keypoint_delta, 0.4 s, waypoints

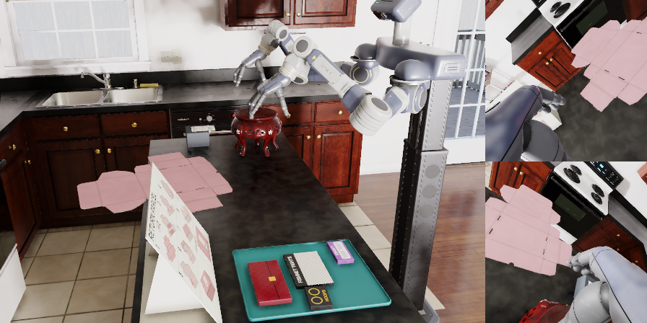R 29 396 1860, 0 100 0, -100 0 -9, 96, tips 15 -12 123, 21 106 124, 4 106 125, -13 107 122, -28 104 102. L 80 409 1447, 0 100 0, 100 0 9, 96, tips 15 12 123, 21 -106 124, 4 -106 125, -13 -107 122, -28 -104 102. Base. Camera 750, -1 37 93, 100 2 0

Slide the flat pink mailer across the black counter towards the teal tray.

R499500500501500500501501500 L499500500501500500501501500 B500586498
